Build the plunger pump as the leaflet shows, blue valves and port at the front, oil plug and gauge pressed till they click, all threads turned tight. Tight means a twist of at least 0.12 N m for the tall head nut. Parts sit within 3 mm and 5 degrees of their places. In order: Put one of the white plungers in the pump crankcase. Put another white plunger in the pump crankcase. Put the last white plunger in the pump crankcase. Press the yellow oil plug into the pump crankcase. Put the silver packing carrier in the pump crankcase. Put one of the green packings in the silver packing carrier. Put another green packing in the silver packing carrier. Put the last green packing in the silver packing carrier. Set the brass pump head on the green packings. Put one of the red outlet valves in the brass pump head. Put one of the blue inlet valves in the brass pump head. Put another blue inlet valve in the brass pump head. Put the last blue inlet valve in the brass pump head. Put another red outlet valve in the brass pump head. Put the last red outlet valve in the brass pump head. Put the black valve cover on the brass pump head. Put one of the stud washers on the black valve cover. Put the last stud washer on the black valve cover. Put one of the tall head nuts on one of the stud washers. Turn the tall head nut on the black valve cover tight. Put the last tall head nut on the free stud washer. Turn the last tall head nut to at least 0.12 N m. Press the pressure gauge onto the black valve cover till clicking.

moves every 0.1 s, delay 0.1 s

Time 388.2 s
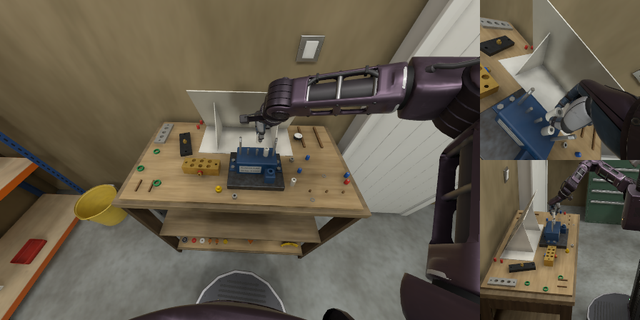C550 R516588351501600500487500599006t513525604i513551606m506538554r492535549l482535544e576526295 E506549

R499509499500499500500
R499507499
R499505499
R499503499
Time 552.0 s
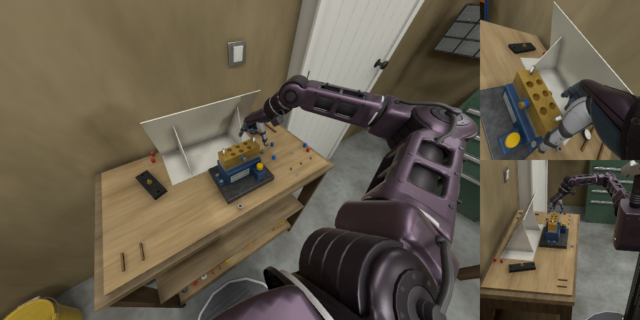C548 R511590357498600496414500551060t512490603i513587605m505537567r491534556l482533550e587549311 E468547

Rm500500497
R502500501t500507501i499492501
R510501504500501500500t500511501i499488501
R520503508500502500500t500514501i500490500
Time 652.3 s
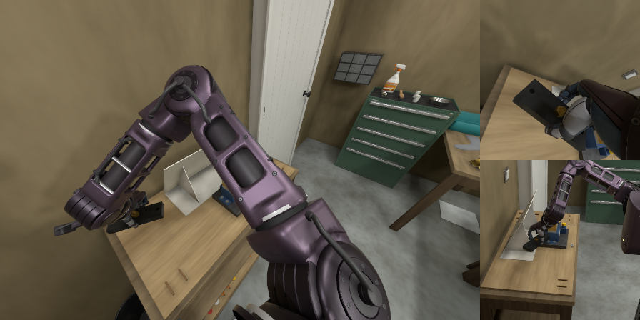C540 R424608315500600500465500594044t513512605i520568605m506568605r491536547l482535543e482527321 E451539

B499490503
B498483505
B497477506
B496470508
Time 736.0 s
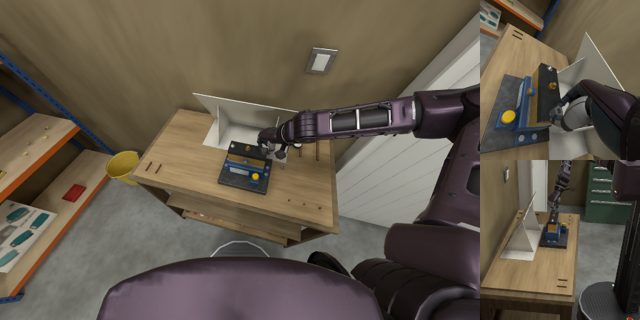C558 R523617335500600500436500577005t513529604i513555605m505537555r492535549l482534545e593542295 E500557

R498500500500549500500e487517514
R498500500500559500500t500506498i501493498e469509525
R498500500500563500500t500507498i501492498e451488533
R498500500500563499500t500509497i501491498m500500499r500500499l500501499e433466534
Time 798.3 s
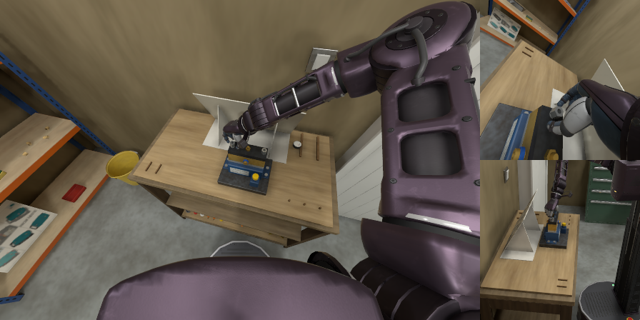C558 R494617342500600501419500558019t513518604i513561605m505536562r492533555l482533550e560529309 E500557

R500500499499488499500e482486499
R498499501501490500500e498499500
R498499502502490500500e517516502
R499500499500489500500e527526502
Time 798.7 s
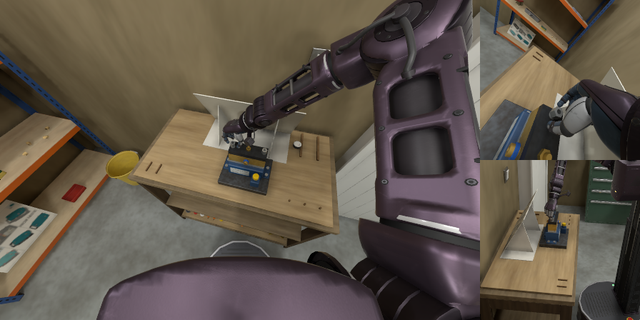C558 R494617343500600501411500545019t513518604i513561605m505536562r492533555l482533550e555525309 E500557

R500499497499488500500
R500500498500488500500
R499500499500489500500
R499500499500489500500
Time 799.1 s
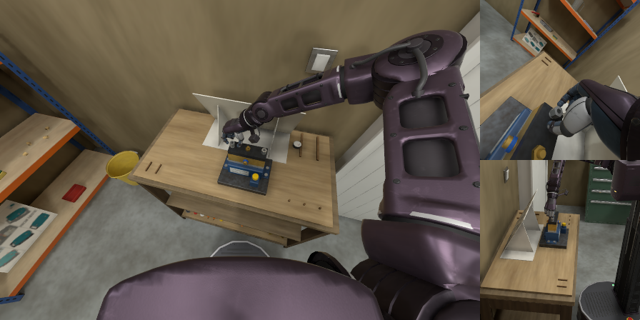C558 R494617342500600500405500530019t513518604i513561605m505536562r492533555l482533550e565536310 E500557

R499499499500489500500
R499499500501489500500
R499500499500489500500
R499500499500487500500
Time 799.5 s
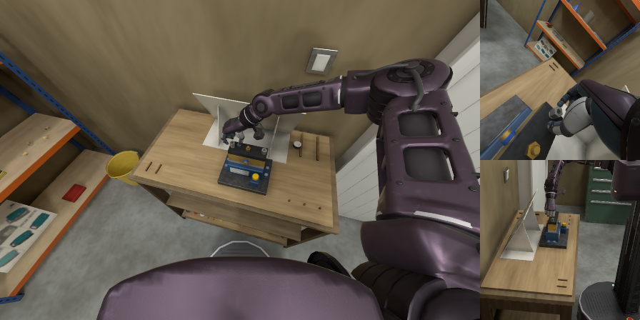C558 R494616342500600501401500514019t513518604i513561605m505536562r492533555l482533550e569544310 E500557

R499500500500472499500
R499500500500457499500
R499500500500456500500
R498499499500466501500
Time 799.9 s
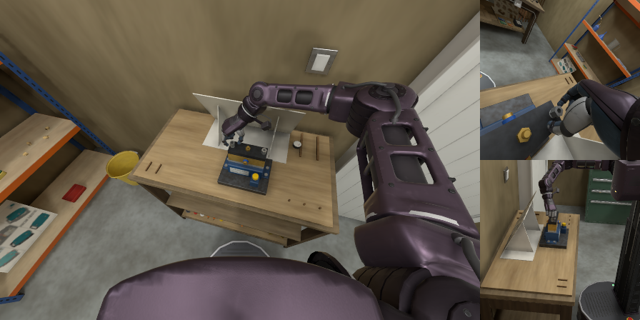C558 R494617343500600500404500471019t513518604i513561605m505536562r492533555l482533550e566555311 E500557

R498499499500481500500e485503503
hold
hold
R500500499
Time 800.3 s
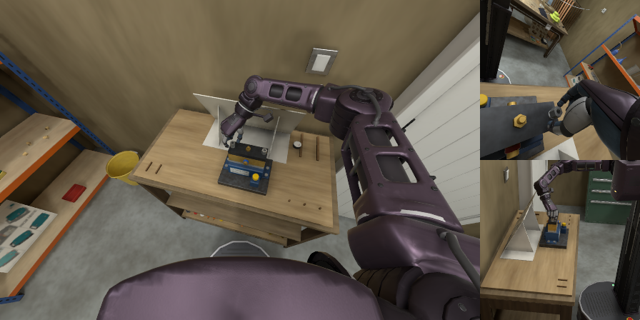C558 R494617342500600500414500449019t513518604i513561605m505536562r492533555l482533550e560558313 E500557

hold
Rt500505500i500496500
hold
Rt500505500i500496500
Rt500504500i500496500
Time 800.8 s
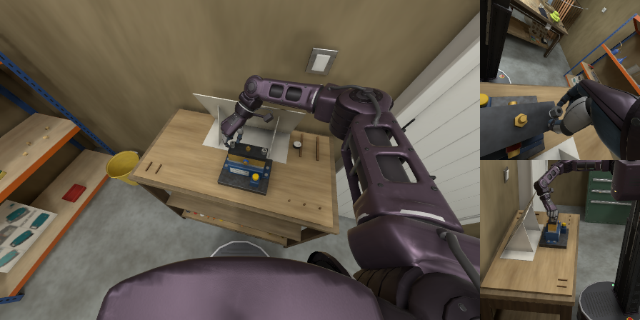C558 R494617343500600500414500449014t513521605i513559605m505536562r492533555l482533550e559558313 E500557

Rt500504500i500496500
Rt500504500i500499500
Rt500504500i500501500
Rt500504500
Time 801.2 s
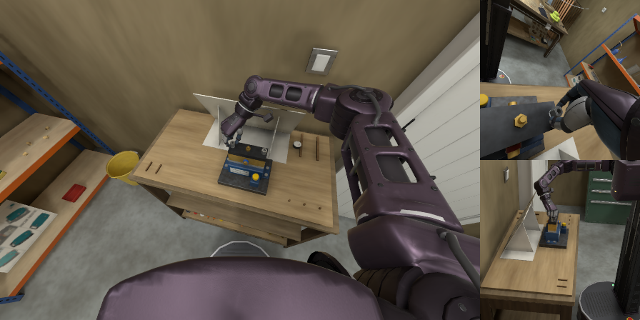C558 R494617343500600500414500449008t513526605i513557605m505536562r492533555l482533550e560558313 E500557

R499500499500499500500t500501499i500497499
Rt500505498i501492498m500500499r500501499l500500499
Rt501510497i502488497m500500497r500500497l501500498
Rt501510497
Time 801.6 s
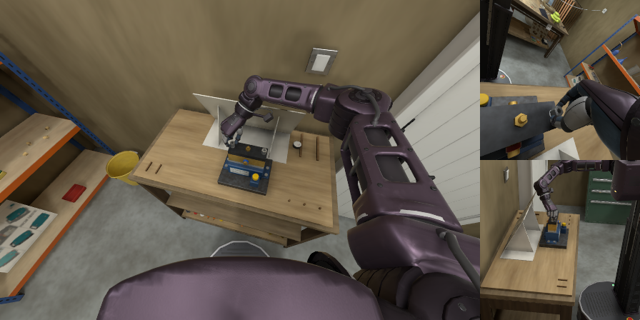C558 R494617343500600500414500449006t513528604i513556605m505537562r492534555l482533549e559558313 E500557

R499499499500511500500t501510497m500500497r500500498l501501498
R499500499501534499500t501510497m500500497r500500498l501500498e526487493
R499499498501549500500i501490497r500500498l500500498
R500499497500546501500t501511496i501489497m500500497r500500498l500500498e522469492
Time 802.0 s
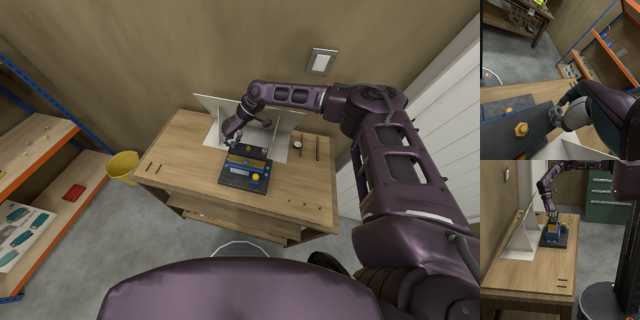C558 R494617343501600501403501476005t513529604i514555605m505537557r492534552l483533547e564556312 E500557

R499499498500539501500r500500498l500500498
R498500498500535500500m500500498r500500498
R498499498500528501500m500500498r500501498l500501498
R499499498500521501500
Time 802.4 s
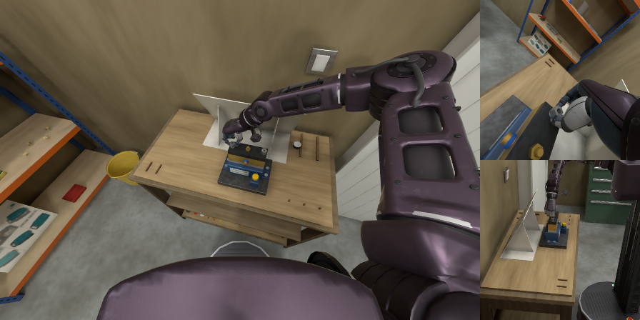C558 R494617342501600501405501530005t512528604i513554605m506537555r492533549l482533545e567542310 E500557

R499499498500516500500
R499500497499515500500t503511496m500501499r500501499l500501499e491489499
R499500498499515500500
R499499499500516500500
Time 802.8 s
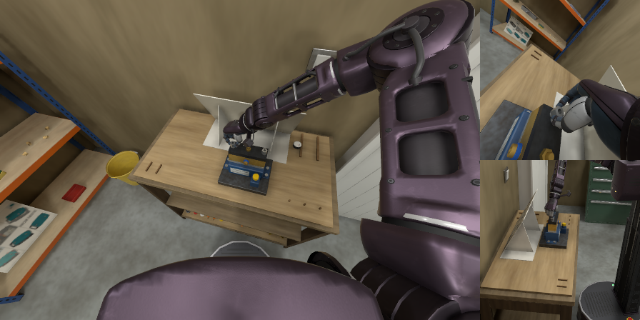C558 R494617342500600500416500554005t512529604i513554605m506538553r492535547l482535543e562531309 E500557

R499499499501516500500
R499499499501517500500t503510497r499501499
R498499498500529500500e505518502
R498499499500546500500
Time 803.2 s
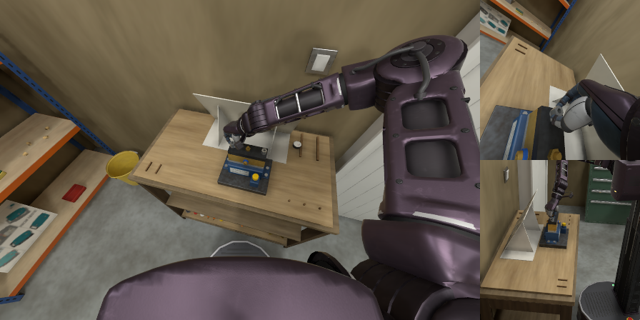C558 R494617342500600500429500570005t514529604i513554605m506538553r491536547l482535543e566537310 E500557

R498499499500558500500e475517510
R499499499500562500500e460504511
R498499499500563500500e444489509
R499500500500562499500e433475503
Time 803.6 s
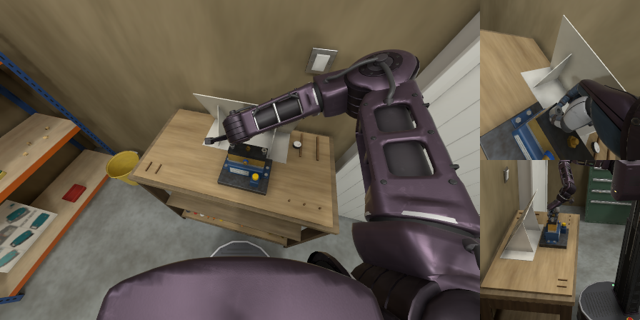C558 R494617342499600499512501599005t514529604i513554605m506538553r491536547l482535543e552541314 E500557

R499499500500562498500e430474497
R500499501501562498500t501510497i501491497e436483493
R499499500501546499500t500505499i500496499e456492493
Rt500501500i500501500
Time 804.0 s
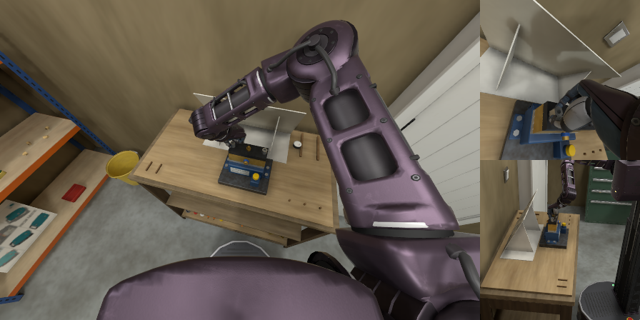C558 R494617342500600501576500565005t514528604i513553605m506538553r491536547l482535543e532535313 E500557

R501499500499506500500t501498500i500503500
R501499500t501496500i500505500
Rt501492499i500506500m500499503r500500501l500500501
Rt500492500m500499506r500498505l500498504
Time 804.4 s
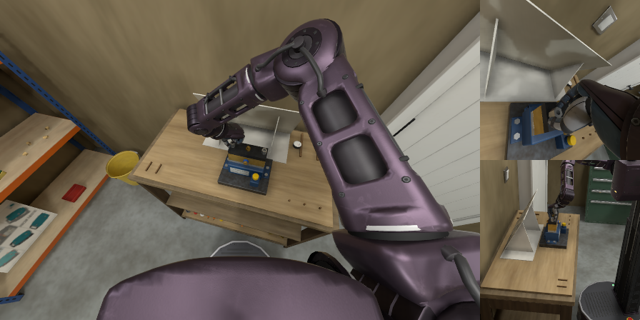C558 R494617342500600500582500557013t514523604i513559605m506537554r491536547l482535543e527534312 E500557

Rt499494500m500499506r500499504l500499503
R499499498500499500500t499498500m500500505r500499506l501499505
R500500498500483500500t499500500m500500504e513499502
R500500499500461500500i499500500r500499504l501499503e528496503
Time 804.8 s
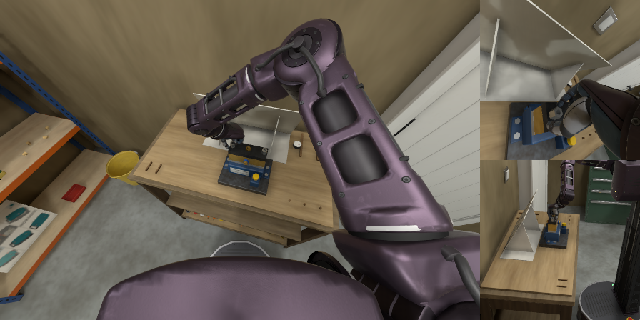C558 R494617342500600500581500559019t513517604i513561605m506536560r491534553l482533548e527534312 E500557

R501500499500447500500r500500502e539496503
R501499498500443500500l500500501e548499502
R500499497500442500500e558511501
R499500497500442500500
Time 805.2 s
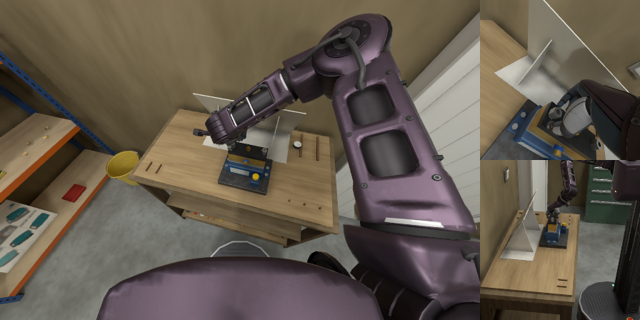C558 R494617342501600500521500598019t513517604i512561605m506536562r491534555l482533550e541533313 E500557

R500500499500441501500e552508493
R500500499500442501500
R500499499500455501500
R499499500500472501500e504489496
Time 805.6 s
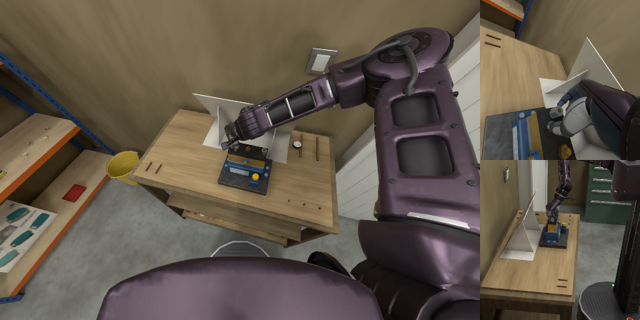C558 R494617342501600500444500583019t513517604i512561605m506536562r491534556l482533550e561536311 E500557

R498499500500483500500
R498500499500487500500
R499500499500488500500
R500500500500488500500
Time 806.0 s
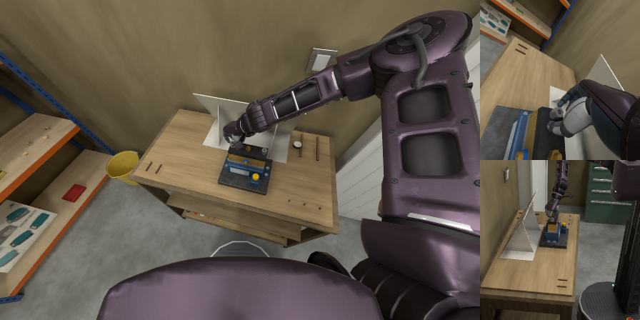C558 R494617342500600500424500565019t513517604i512561605m506536562r491534556l482533550e561531310 E500557

R500499500500488500500
R499500498499488500500
R499500498499488499500e483488499
R498499501501489499500e497499500
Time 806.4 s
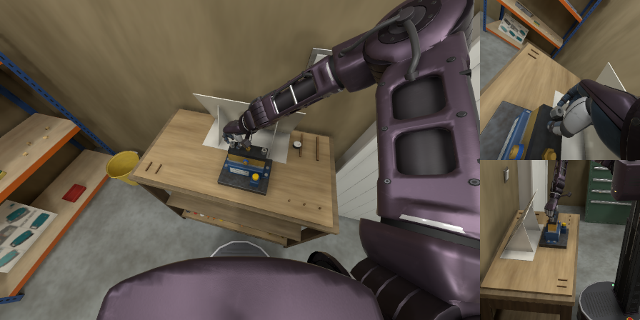C558 R494617342500600500414500552019t513517604i512561605m506536562r491534556l482533550e556526309 E500557

R499499503502489500500e517516502
R499500499500488500500e530529502
R500500498499488500500
R500499498500488500500
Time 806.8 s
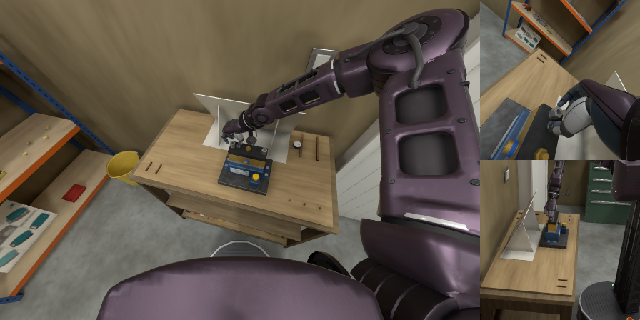C558 R494617342501600500407500537019t513517604i512561605m506536562r491534556l482533550e560531310 E500557

R499499499500489500500
R498500499500489500500
R499500499500489500500
R500500499500489500500e509523499
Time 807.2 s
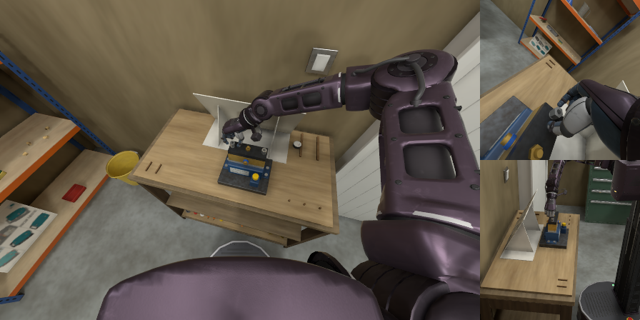C558 R494617342500600500402500522019t513517604i512561605m506536562r491534556l482533550e568541310 E500557

R499500499500489500500
R499500500500486500500
R499500500501472499500
R499500500500457500500
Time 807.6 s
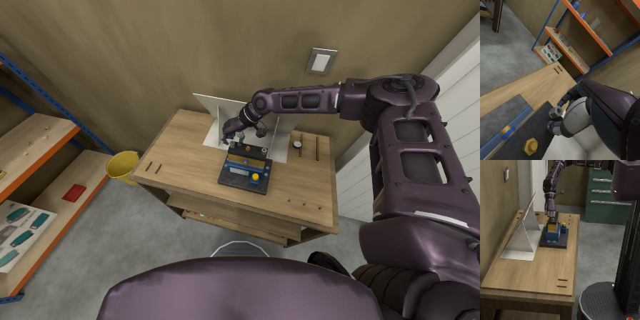C558 R494617342500600500400500502019t513517604i512561605m506536562r491534556l482533550e569550310 E500557

R498499500500457500500
R498499499500466501500
R498499498500481500500
hold
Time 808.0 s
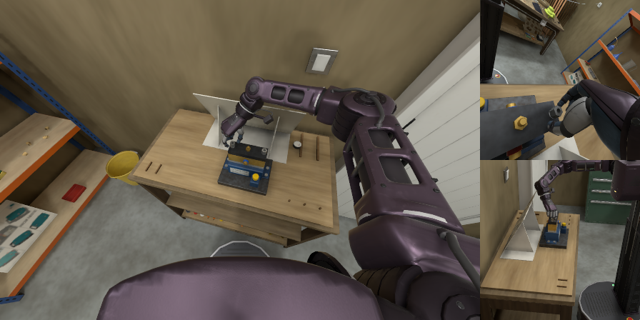C558 R494617342499600500413499451019t513517604i512561605m506536562r491534556l482533550e562559312 E500557

hold
hold
hold
hold
R499500499
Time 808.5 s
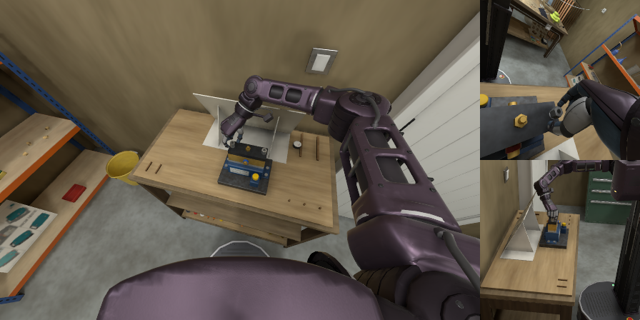C558 R494617342500600500414500449019t513517604i512561605m506536562r491534556l482533550e560560313 E500557

hold
R498500499
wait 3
Rt500505500i500496500
hold
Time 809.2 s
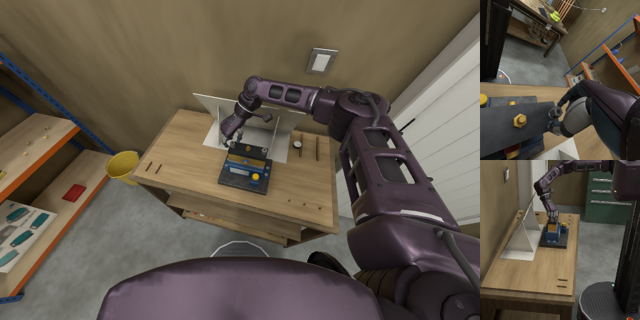C558 R494617343500600500414500449019t513517604i512561605m506536562r491534556l482533550e559560313 E500557

hold
Rt500504500i500496500
hold
Rt500503500i501496500
Rt500503500i501496500
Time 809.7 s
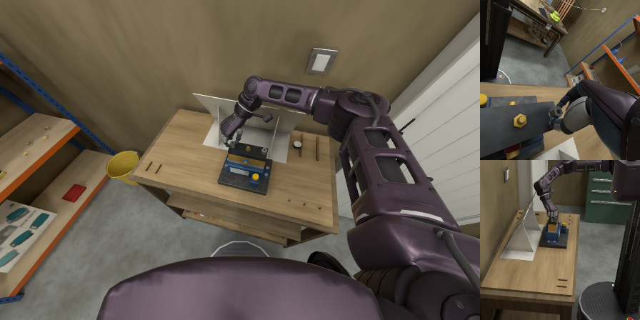C558 R494617342500600500414500449008t513525604i513555605m506536562r491534556l482533550e559560313 E500557

Rt500504500i500501500
hold
Rt500502499i500496499
Rt500506498i501491498m500500498r500500498l500500499
Rt500507498i501490498m500500497l501500498
R499499499500511500500t501508498r500500497
R500500499501534499500i501491498m500500497l501501498e527487493
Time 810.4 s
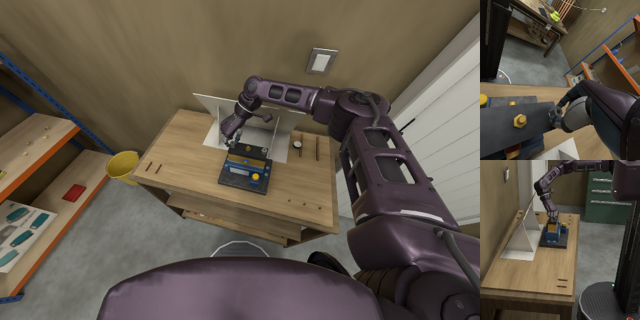C558 R494617342500600500414500449006t513527604i513554605m506537560r491534554l482533549e560560313 E500557

R500499498501548500500t501509497r500500498l501500498
R500499498500546501500t500509497i501490497m500500497r500500498l500500498
R499500498500538501500t501510497i502488497r500500498l500500498e509466496
R498500499500535500500t501511497i502487496m500500497r500500498l500500498
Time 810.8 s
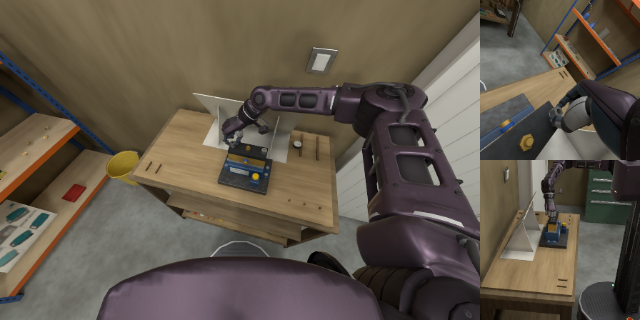C558 R494617343501600500400500507005t512528604i513554605m506537557r491534551l482533546e570549310 E500557

R498499498500531500500r500500498
R499499497500527501500m500500498r500501498l500501498e488469499
R499500497499524501500t502512496i502489496m500501498r500501498e500496499
R499500497500524500500
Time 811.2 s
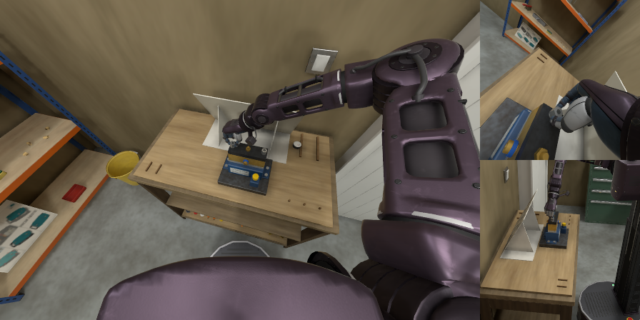C558 R494617342501600501410500543005t512527604i513553605m506537554r492534549l482533544e566537310 E500557

R499499498500526500500
R499499498500536500500
R498499498500549500500e490523506
R498499499501559500500e475516510
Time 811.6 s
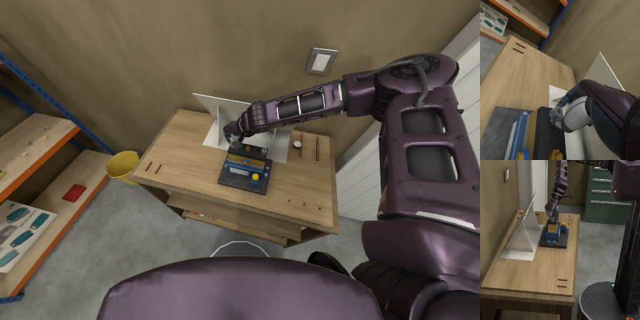C558 R494617342500600500433501575005t512529604i513554605m506538553r492535548l482534543e568544310 E500557

R498499499501563500500e452497513
R498499499500563499500e436473510
R498500499500563499500e426461503
R499499500500563499500e429471497
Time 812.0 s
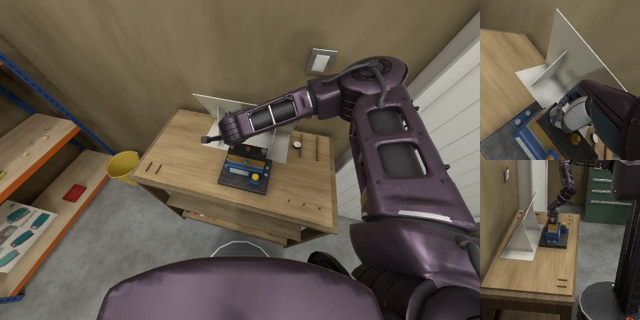C558 R493618342499600499511501599005t512528604i513554605m506538553r492535548l482534543e552543314 E500557

R499498500500562499500t503509497i501489497r500501499l500501500e436483493
R499499500500546499500t501504499i500495499e455492493
R499499500500523499500t500501500i500501500r500499500l500499500
Rt500498500i500503500r500499501l500499500
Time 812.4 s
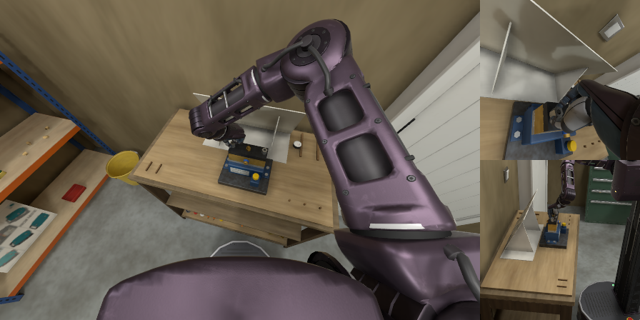C558 R494617342499600501581500559006t511527604i513553605m506538553r492535547l482535543e527534312 E500557

R500499499t501496500i500505500
Rt501492500i500507500m500499503r500500502l500500501
Rt502492500i500505500m500499506r500500503l501499504
Rt501495500m500499506
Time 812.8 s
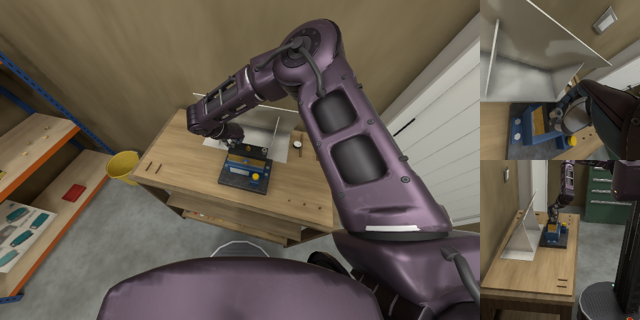C558 R494617342500600500582500557015t512521604i513560605m506537554r492534549l481534544e527534312 E500557

R499500498500499500500m499500505r500500505
R500500498500483500500m499500504e512502503
R500499499500462500500r500500503l500500501
R501499498500447500500l500500501e538492502
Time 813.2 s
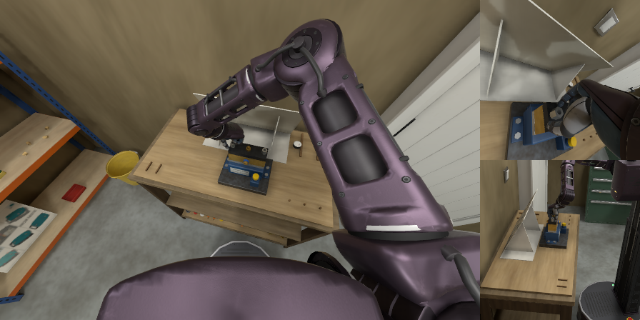C558 R494617342500600500572500569019t512517604i513561605m505536561r492534554l482533547e532533312 E500557

R501500497500443500500r500500501l500500501e548499502
R500500497500441500500l500500501e559514502
R500500498500442500500l500500501
R500500499500442500500l500500502e551507493
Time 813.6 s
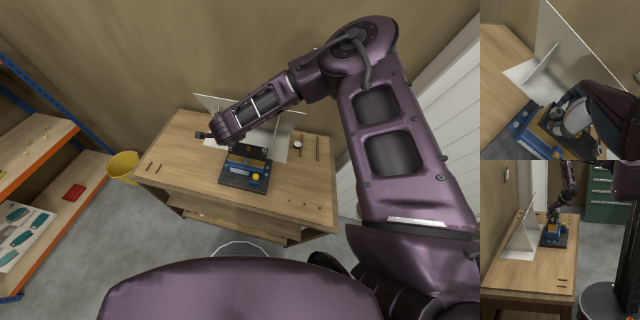C558 R494617342501600500510500599019t512517604i513561605m505536562r492534555l482533548e547534313 E500557

R500500499500443500500e545507491
R499499499500451501500e530505493
R499499500500463501500
R498500500500472501500
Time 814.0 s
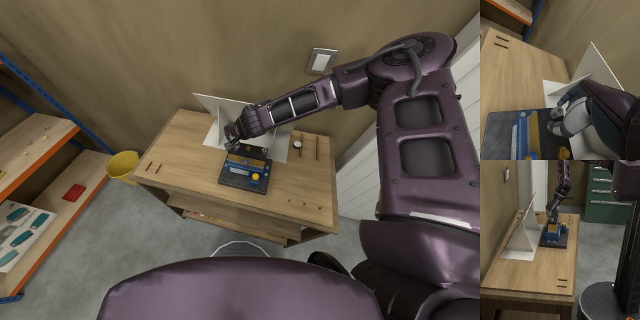C558 R494617342501600500438500578019t512517604i513561605m505536562r492534555l482533550e564537310 E500557

R498500499499475500500
R499499499499477500500e465464497
R499498501500485500500e471474497
Re487489498
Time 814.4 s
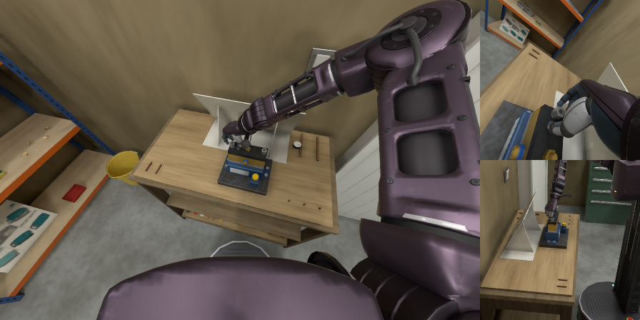C558 R494618341501600499413501549019t512517604i513561605m505536562r492534555l482533550e556527309 E500557

R500499500501499500500e498498500
hold
hold
hold
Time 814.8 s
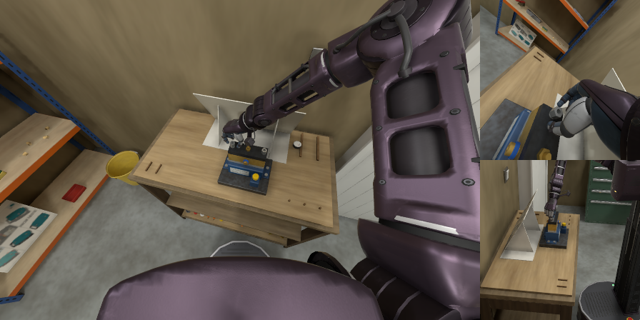C558 R494617342500600501411500545019t512517604i513561605m505536562r492534555l482533550e553524309 E500557

Rt500502500i500498500
Rt500504500i500496500
Rt500504500i500496500
Rt500504500i500496500
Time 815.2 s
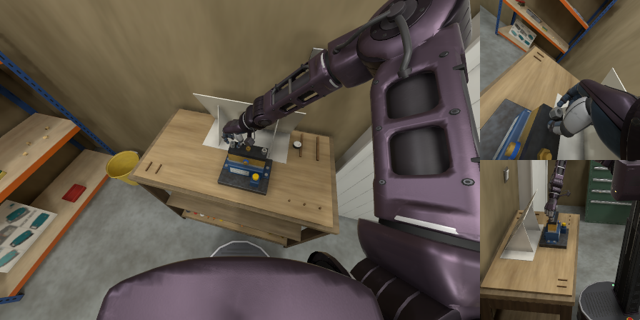C558 R494617342500600501411500545017t513519604i513560605m505536562r492534555l482533550e553524309 E500557

Rt500503500i500496500
Rt500503500i500496500
Rt500503500i500495500
Rt500503500i500495500
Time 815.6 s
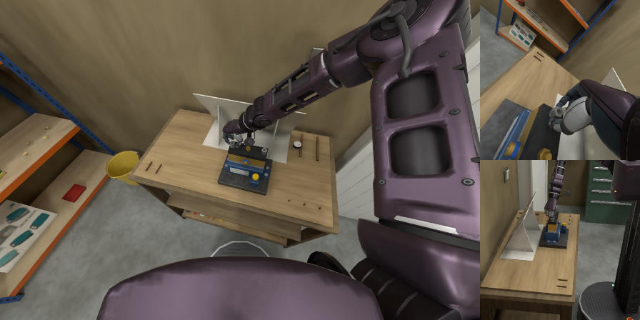C558 R494617342500600501411500545010t513523604i513555605m505536562r492534555l482533550e553524309 E500557

Rt500503500i499500500
Rt500503500
Rt500501500i501495499
Rt501505498i502489497m500500499r500500499l501500499
Rt501509497i502485496m500500497r500500497l501500498
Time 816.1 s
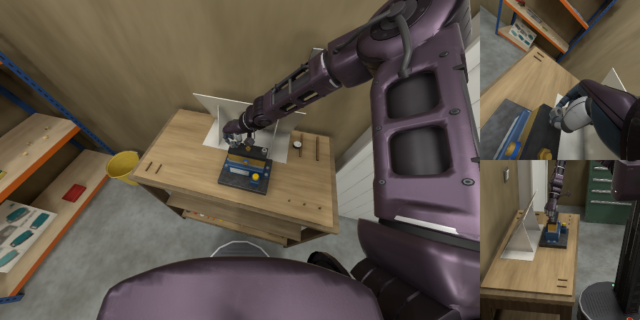C558 R494617342500600501411500545007t513526604i513554606m505536562r492534555l482533550e553524309 E500557

Rt501511496i502485495
R499500498t501511497m500500497l501500498
R498501495499504500500t501510497i502488496m500500497r500500498l500500498e526523502
R499500497499513500500t501506499i501492498r500500498e543541502
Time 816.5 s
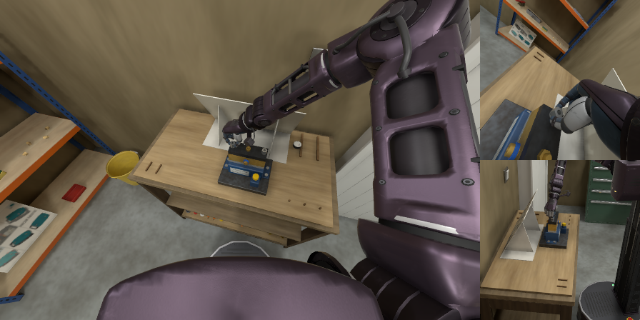C558 R494617342501600500411501546005t511526604i513551605m505537558r492534552l483533547e557527310 E500557

R501499500501519500500m500500497r500500498l500500498e540542500
R501499501501521500500t504507498i501491497r500500498
R500499500501520500500t503508498i502488496m500500498r500500498l500501498
R499500499500520500500t501509497i502487495m500501498r500500498
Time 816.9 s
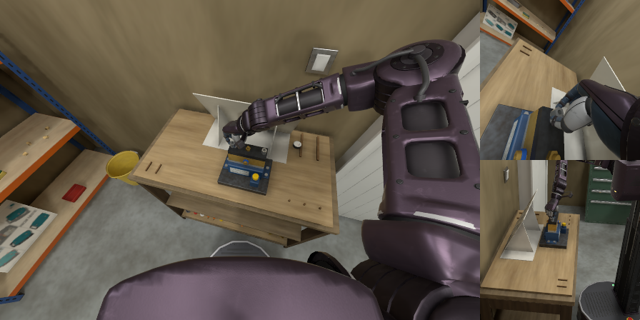C558 R494617342500600500425501566005t513527604i513553606m505537555r492534550l482533546e567539310 E500557

R500500499500531500500i502487496r500501498l500501498
R500499498500545500500t500506498i501490497
R499499499501555500500t501507498i502489497l500501499e471508510
R499500499500559500500t500508498i502487496m500500499r499501499l500501499e453490511
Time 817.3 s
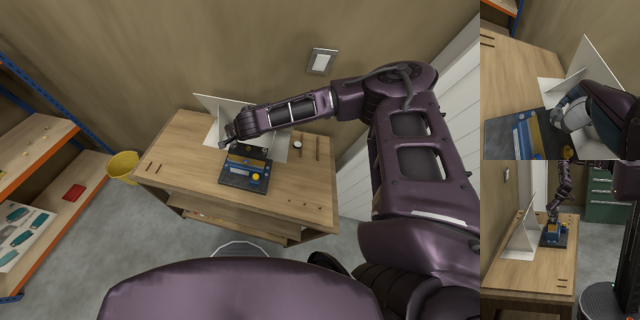C558 R494617342500600499466501594005t514528604i513553606m505538553r492535548l482534543e566546311 E500557

R499500498500559499500t500509497i502486495e439475508
R499500498500559499500t500510497e432469502
R500499499501558499500r500501500e436476497
R500499499500558499500t500509497i502488496e441484493
